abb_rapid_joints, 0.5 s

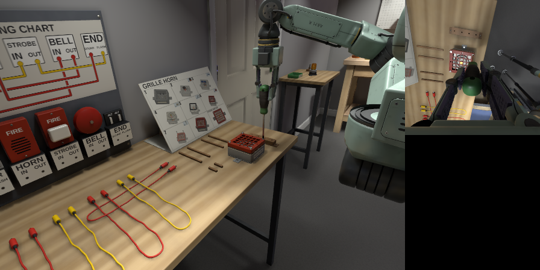R joints 78 114 -62 104 -58 109 106, 605 -129 233, 0 0 -100, -93 -35 0, 31. Torso joints 614. Base. Camera 131 483 449, 73 -52 -44, -60 -80 -6
MoveAbsJ [78.5,114.4,-61.8,104.0,-57.7,108.6,106.4], vmax, fine, tool0;
g_MoveTo 30.9;
Set_torso [613.9];
Set_base [0.0,0.0,0.0];

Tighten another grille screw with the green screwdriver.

MoveAbsJ [77.5,112.8,-60.6,103.8,-59.0,110.4,114.8], vmax, fine, tool0;
g_MoveTo 21.8;
